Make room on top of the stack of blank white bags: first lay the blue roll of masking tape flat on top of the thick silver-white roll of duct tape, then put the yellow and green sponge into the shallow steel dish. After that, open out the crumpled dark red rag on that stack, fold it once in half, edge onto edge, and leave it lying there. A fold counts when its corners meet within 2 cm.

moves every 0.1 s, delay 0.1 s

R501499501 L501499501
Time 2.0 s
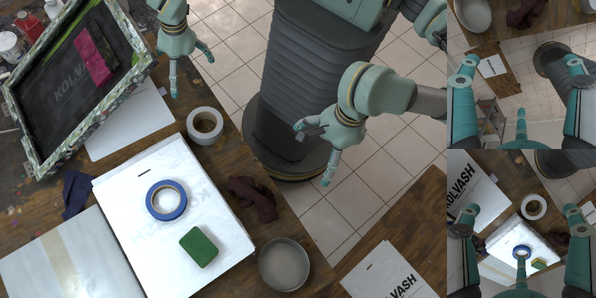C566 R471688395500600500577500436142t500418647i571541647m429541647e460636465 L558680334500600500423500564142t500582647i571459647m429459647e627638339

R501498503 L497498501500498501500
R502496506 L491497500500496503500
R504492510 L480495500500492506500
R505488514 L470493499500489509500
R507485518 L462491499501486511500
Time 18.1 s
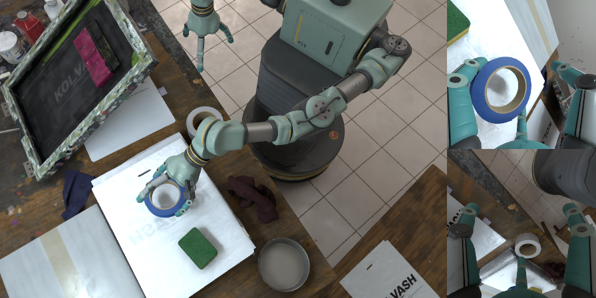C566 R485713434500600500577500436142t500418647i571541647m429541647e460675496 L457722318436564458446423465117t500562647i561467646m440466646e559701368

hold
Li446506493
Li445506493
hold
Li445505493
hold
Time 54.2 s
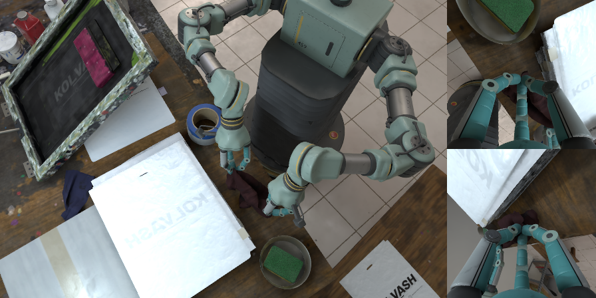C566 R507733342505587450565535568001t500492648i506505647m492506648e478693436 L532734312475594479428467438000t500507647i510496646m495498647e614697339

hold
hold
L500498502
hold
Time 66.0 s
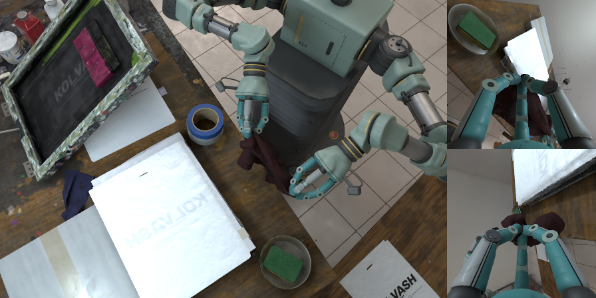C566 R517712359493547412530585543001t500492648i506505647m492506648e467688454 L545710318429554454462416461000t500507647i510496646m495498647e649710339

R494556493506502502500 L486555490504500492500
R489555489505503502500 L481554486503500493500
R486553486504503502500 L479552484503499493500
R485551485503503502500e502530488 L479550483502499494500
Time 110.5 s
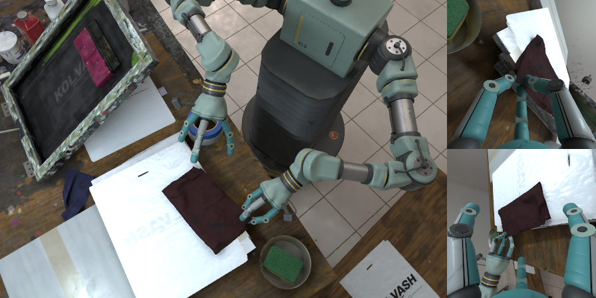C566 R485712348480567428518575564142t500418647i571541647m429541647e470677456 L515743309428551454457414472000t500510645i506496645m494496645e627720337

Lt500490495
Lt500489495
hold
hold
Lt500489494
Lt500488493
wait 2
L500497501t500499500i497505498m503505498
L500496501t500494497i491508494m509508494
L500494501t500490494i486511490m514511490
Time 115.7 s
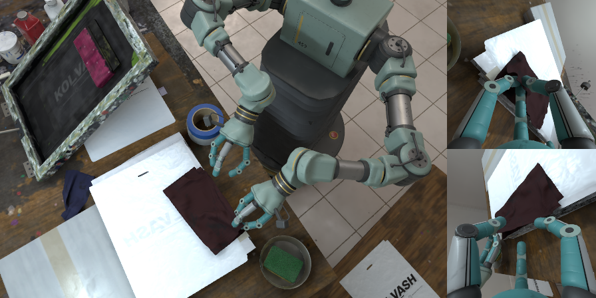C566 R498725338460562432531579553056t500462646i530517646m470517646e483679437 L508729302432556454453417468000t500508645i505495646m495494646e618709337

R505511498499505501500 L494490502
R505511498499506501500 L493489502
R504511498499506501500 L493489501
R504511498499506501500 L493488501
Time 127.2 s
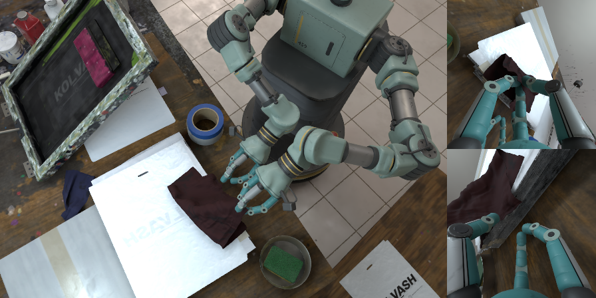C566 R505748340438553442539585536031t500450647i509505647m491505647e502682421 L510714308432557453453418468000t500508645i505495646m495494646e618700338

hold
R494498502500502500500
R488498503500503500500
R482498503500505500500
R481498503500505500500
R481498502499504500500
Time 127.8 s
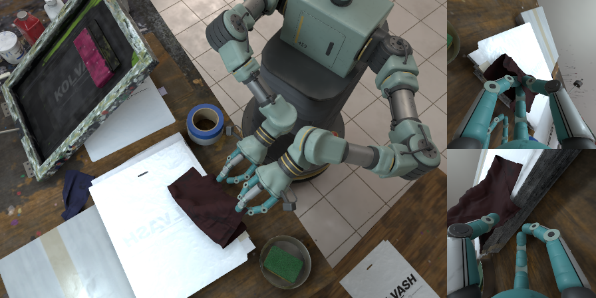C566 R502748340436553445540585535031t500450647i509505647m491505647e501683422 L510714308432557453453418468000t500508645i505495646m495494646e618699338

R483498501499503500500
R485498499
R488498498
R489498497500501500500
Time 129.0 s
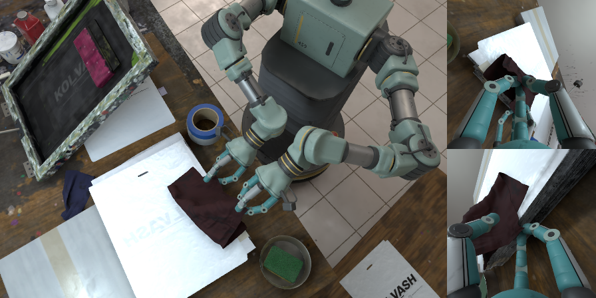C566 R494745339434553447542585532031t500450647i509505647m491505647e498683424 L510714308432557453453418468000t500508645i505495646m495494646e618699338

R501490501
hold
hold
hold
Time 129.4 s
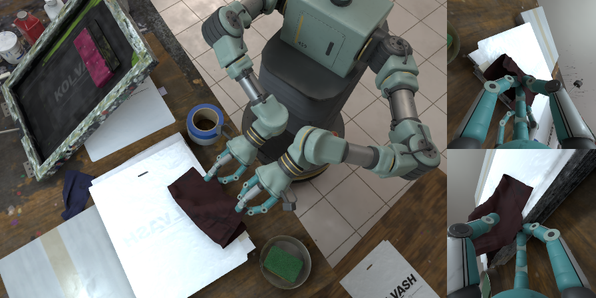C566 R494743338434553447542585533031t500450647i509505647m491505647e499681424 L511714308432557453453418468000t500508645i505495646m495494646e618700338

L500499502
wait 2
R501499503
R503499505
R504499506
R504499506
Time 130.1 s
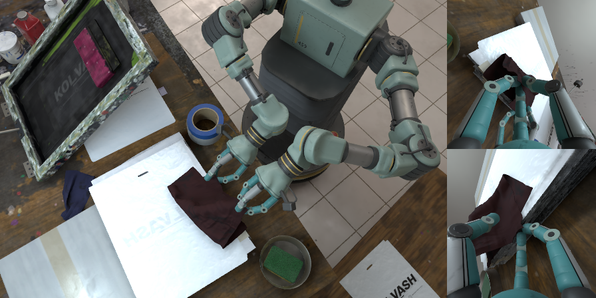C566 R494743339434553447542585532031t500450647i509505647m491505647e499681424 L510714308432557453453418468000t500508645i505495646m495494646e618700338

R501501504
R498502501
R494502498
R491500496
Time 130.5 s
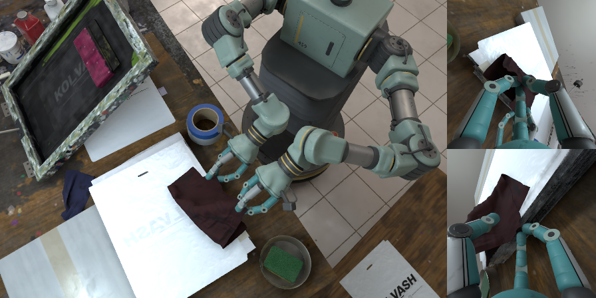C566 R495743340434553447542585532031t500450647i509505647m491505647e499681424 L511714308432557453453418468000t500508645i505495646m495494646e618700338

R493498496
R495498498
R499498500
hold
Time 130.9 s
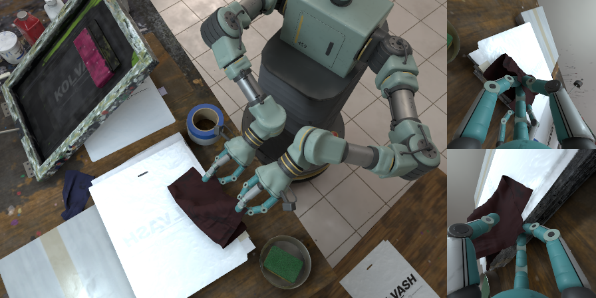C566 R493743338434553447542585533031t500450647i509505647m491505647e498682424 L510714308432557453453418468000t500508645i505495646m495494646e618700338

hold
Rt500510500i495497497m505497497
Rt500504502
Rt500507502
Rt500507501m503499499
Rt500509500
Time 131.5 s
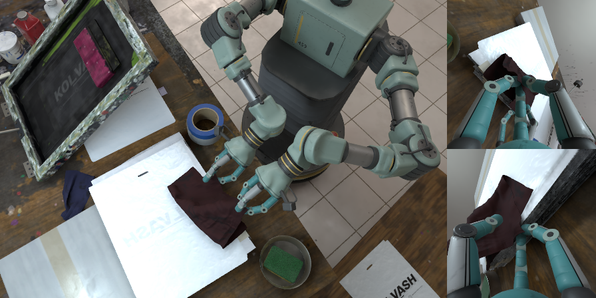C566 R493743338434553447542585532023t500456648i507503645m493503645e498682424 L510714308432557453453418468000t500508645i505495646m495494646e618700338

Rt500509500
Rt500509500
Rt500509500i497500499
Rt500509499
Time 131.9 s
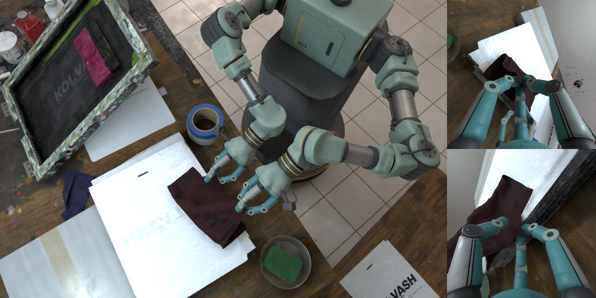C566 R493743338434553447542585532016t500467648i507502645m493503645e498682424 L511714308432557453453418468000t500508645i505495646m495494646e618700338

Rt500510499
Rt500510498
Rt500510498
Rt500510498
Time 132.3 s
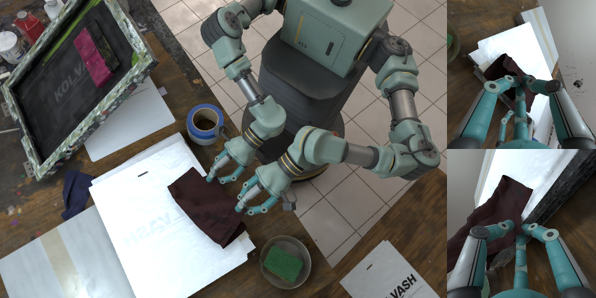C566 R493743338434553447542585532008t500478647i507503645m493503645e498682424 L510714308432557453453418468000t500508645i505495646m495494646e618700338

Rt500509498
Rt500509497
R500498502t500510496
R500496502t500510496
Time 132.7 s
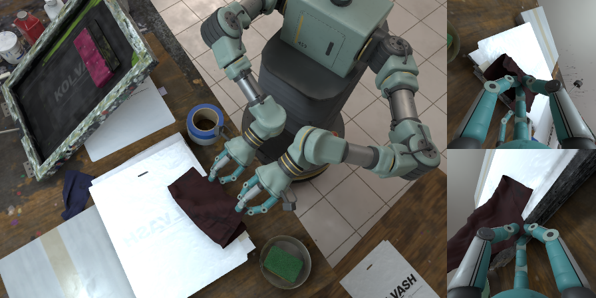C566 R493743338434553447542585532002t500488645i506504646m493504646e498682424 L510714308432557453453418468000t500508645i505495646m495494646e618700338

R500493502t500510496
Rt500510495
Rt500511495
hold
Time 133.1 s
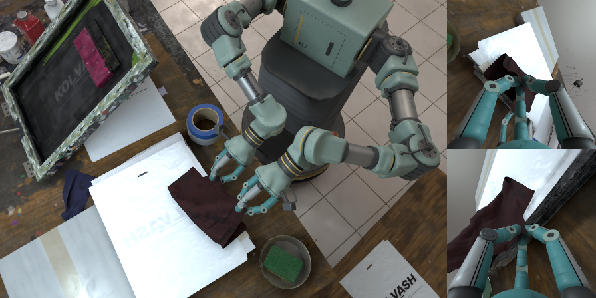C566 R493742338434553447542585532001t500492645i506506646m494506646e498682424 L510714308432557453453418468000t500508645i505495646m495494646e618700338

Rt500511494
Rt500511494
Rt500507497i503498501m498498501
Rt500501499i497495497m504495497
R500497501t500506497i490491494m511491493
R499495501t500510494i485488489m516488488 L500498501
R497492502m515489489 L499498500
R492487502500499500500 L498498498
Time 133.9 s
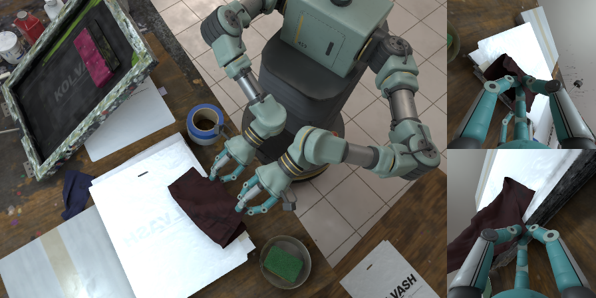C566 R493742338434553447542585532000t500493645i505505646m494506646e498681424 L510714308432557453453418468000t500508645i505495646m495494646e618700338

R485480502500498500500 L496498495
R479474502500497500500 L496498493500499500500
R476470502500497499500 L495498491
R475469502501497499500 L494499490
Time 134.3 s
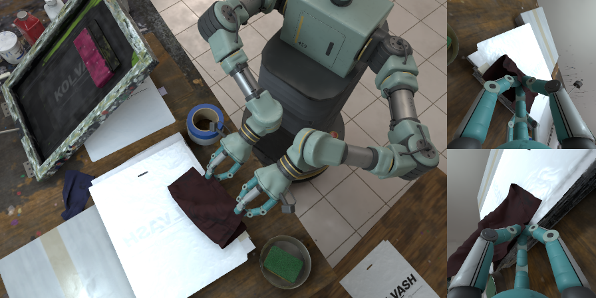C566 R489737338435553446541585533000t500492645i505505645m494505646e495679427 L510714307432557453453418468000t500508645i505495646m495495646e617700338

R474469500501497499500 L493499488500499500500
R472470497501497500500i487491491 L490499486
R470471494500497500500 L487499484499499500500
R468472491500497500500 L483500483499499501500
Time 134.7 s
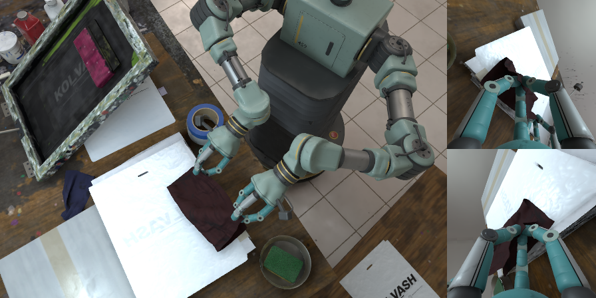C566 R481728338437554444541584536000t500492645i505505645m494505646e490676433 L508714302433557453453418467000t500508645i505495646m495495646e614700338

R466474489499497500500 L481501481
R466477486499497500500 L479501479499499501500
R466480484499497501500 L478501477499499501500
R466485482498496502500 L476501477498499502500
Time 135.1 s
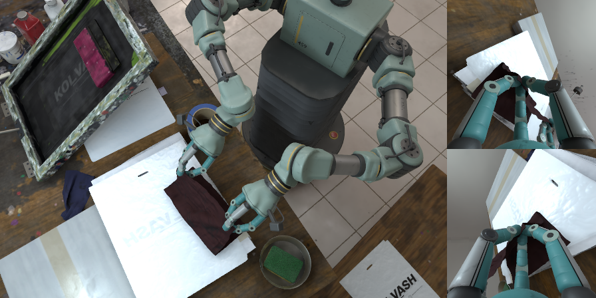C566 R470719334439554442540584537000t500492645i505505645m494505646e487676435 L502714296433556452454417467000t500508645i505495646m495495646e608701339

R467490481497496503500 L474502477498499503500
R468496480496496503500 L473503477497499504500
R469501479496496504500 L473505476497499504500
R471504479496496504500 L474506476497499504500
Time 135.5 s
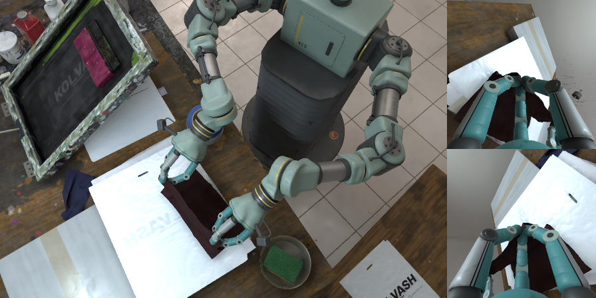C566 R460716327440552439536586537000t500492645i505505645m494505646e486681433 L494715288432554450457416468000t500508645i505495646m495495646e597702342

R473507480496496504500 L475507477497500504500
R481512486497497503500 L482512485
R491518495499498501500 L493518495499500501500
R503521505 L505521505500499499500
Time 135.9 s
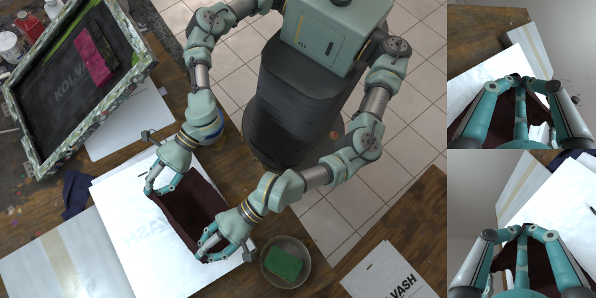C566 R451718319441547434532588535000t500492645i505505645m494505646e487689429 L485718280430550449460413471000t500508645i505495646m495494646e585705347

R512521512501500498500 L513521512
R518519517502502498500e495498505 L518519516501500498500
R521517518502503498500e498495504 L520517519
R521515520502504498500 L522515520
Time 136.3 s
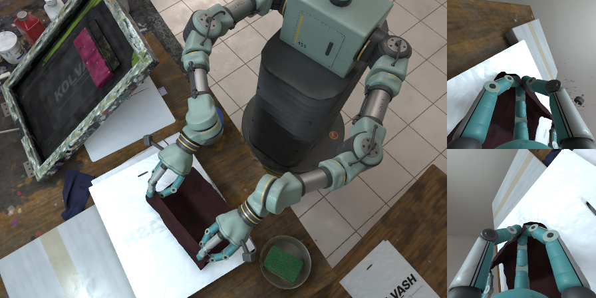C566 R453725321442548434532588535000t500492645i505505645m494505646e484691431 L487725281431550448459414470000t500508645i505495646m495494646e590709344

R522514520502504498500 L523515521501500499500
R521513520502503498500 L522513520
R521512519502503498500 L521512520e525504492
R519510518e499499500 L519511518e522505494
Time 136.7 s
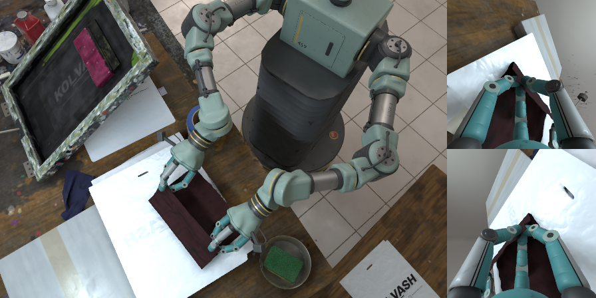C566 R459730327440551438535586536000t500492645i505505645m494505646e483687433 L494730287431552449458414470000t500508645i505495646m495495646e601712340

R518510517e499497501 L518510517
R517509516501501499500 L517509516
R516508515 L516508515
R515506514 L515506515
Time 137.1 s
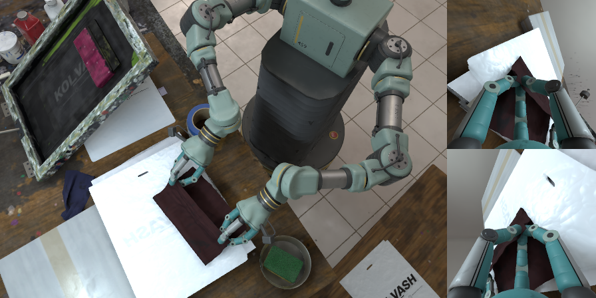C566 R465734333439552440537585536000t500492645i505505645m494505646e483685434 L500734293431552449458415469000t500508645i505495646m495495646e609714338

R515506514 L515506514
R514506514 L514506514
R514506514 L514506513
R511504511 L511504511
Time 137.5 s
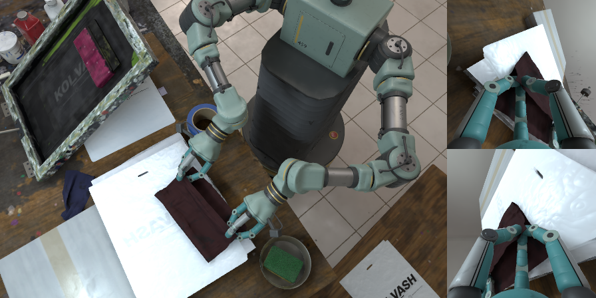C566 R470737337440553440538585537000t500492645i505505645m494505646e482684435 L505737297431552449458415469000t500508645i505495646m495495646e615715337

hold
hold
R500499502
hold
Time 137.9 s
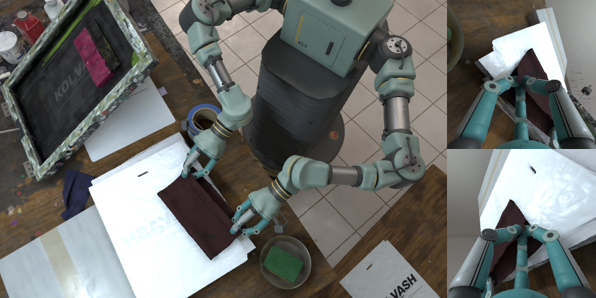C566 R473738339440553440538585537000t500492645i505505645m494505646e482683436 L508738299431552449458415469000t500508645i505495646m495495646e618716337

L500498502
R501499502
R503499503 L502498504
R505499505 L504499506
R506499506 L506499507
R506499506 L506500507
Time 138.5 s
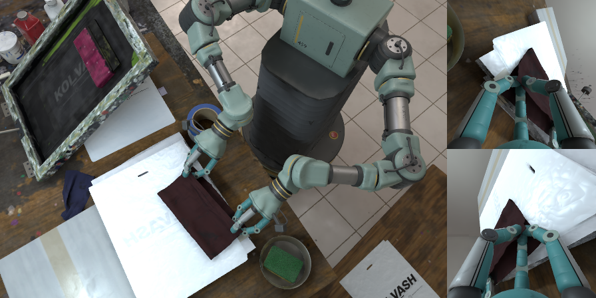C566 R474738340440553440538585537000t500492645i505505645m494505646e482683436 L508738300431552449458415469000t500508645i505495646m495495646e618716337

R504499505 L504499505500500499500
hold
hold
hold
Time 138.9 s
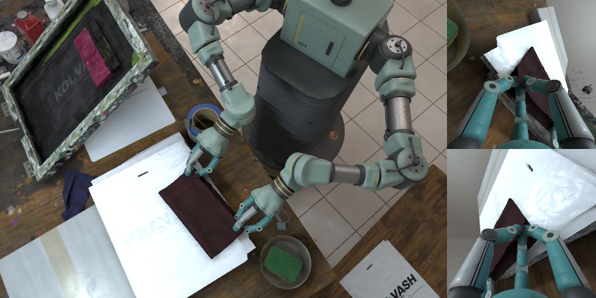C566 R475738341440553440538585537000t500492645i505505645m494505646e482682436 L510738301432553449457415469000t500508645i505495646m495495646e620716337

hold
Rt500508495i489492492m512492491 L500498502t500492496i489508492m511509492
R501497502t500500498i499498497m502497496 L500497502t500501499i499503497m501503497
Rt500491501i509504501m492503500 Lt500510501i509497500m491497500
Rt500489502i512506502m489505501 L500496502t500512501i512495501m488495501
R500497502t500489502i513506502m488506502 Lt500511502i512494502m488494502
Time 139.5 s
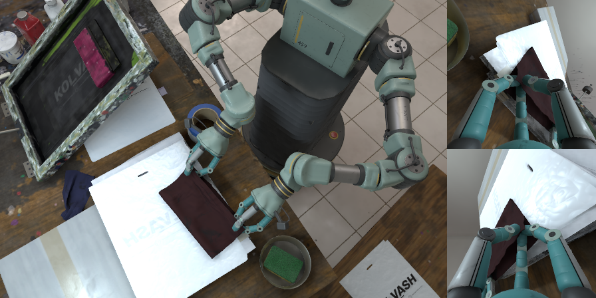C566 R475738341440553440538585537006t500487645i509506645m491506645e482682436 L509738301432553449457415469007t500513645i509495645m491494645e620716337

R500497502t500495501i507503501m493504501 L501496502t500505501i506496502m493497502
R502497504 L503497504m498499500
R506497506 L506497506
R510497510 L510498510
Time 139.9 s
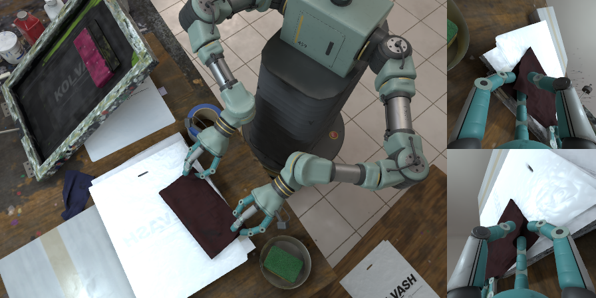C566 R475738341440553440538585537025t500480647i518510646m482510646e482682436 L510738302432553449457415469025t500521647i518490647m483490647e620715337

R513497512 L513497512
R514493513 L514493513
R513487513 L513486513
R511477511 L511476512
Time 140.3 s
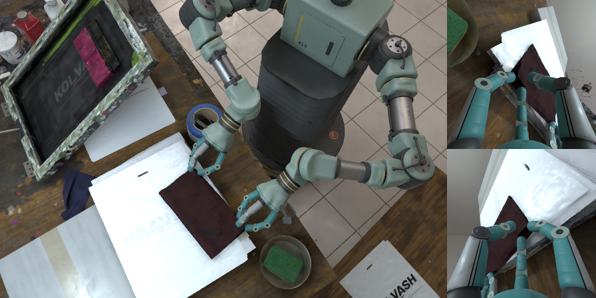C566 R479737344440553440538585537025t500480647i518510646m482510646e483680437 L514737305432553449457415469024t500521647i517490647m483490646e623715336

R508468509 L509468510
R506461507 L506461507
R504457506 L504457506
R503460505 L503460504
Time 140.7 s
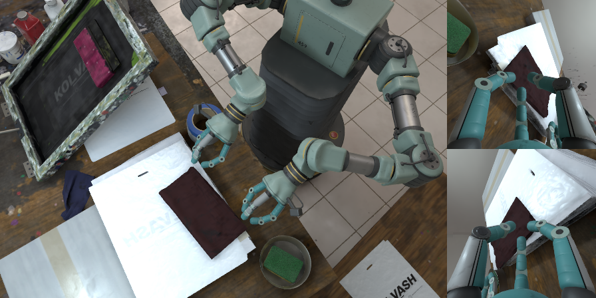C566 R482727347440553440538585537025t500480647i518510646m482510646e484674440 L516727308432553449457415469024t500521647i517490647m483490646e626711337

R503468504e507483507 L503467504
R502479503 L502479503
hold
hold
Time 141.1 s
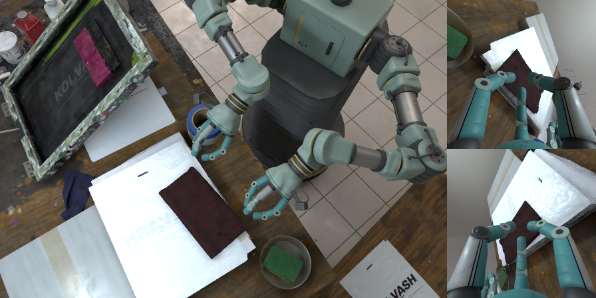C566 R483718348440553440538585537025t500480647i518510646m482510646e486667443 L517718308432553449457415469024t500521647i517490647m483490646e626705337

hold
hold
R501497502t500491499i507505500m493504500 L500497502t500508500i507496500m492496501
R501496502t500483499i514509500m486508500 L500496503t500516500i514492500m485491501
R501496502t500476500i521512500m479512500 L501495503t500523500i521488500m479488501
